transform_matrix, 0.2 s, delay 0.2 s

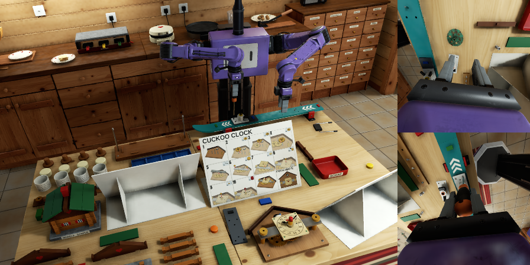R 366 -79 236, -2 -2 -100, -100 -7 2, 33. L 526 139 210, -1 0 -100, 100 0 -1, 42. Base. Camera 1932 -328 1078, -82 2 -57, 7 100 -6
right matrix: 0.066 -0.998 -0.019 0.366 -0.998 -0.065 -0.017 -0.079 0.016 0.020 -1.000 0.236; gripper: 0.033
left matrix: 0.004 1.000 -0.006 0.526 1.000 -0.004 0.001 0.139 0.001 -0.006 -1.000 0.210; gripper: 0.042
base: 0.000 0.000 0.000

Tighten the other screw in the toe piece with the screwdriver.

right matrix: 0.924 -0.382 0.014 0.365 -0.382 -0.924 -0.017 -0.080 0.020 0.010 -1.000 0.236; gripper: 0.000
left matrix: 0.004 1.000 -0.006 0.526 1.000 -0.004 0.001 0.139 0.000 -0.006 -1.000 0.210
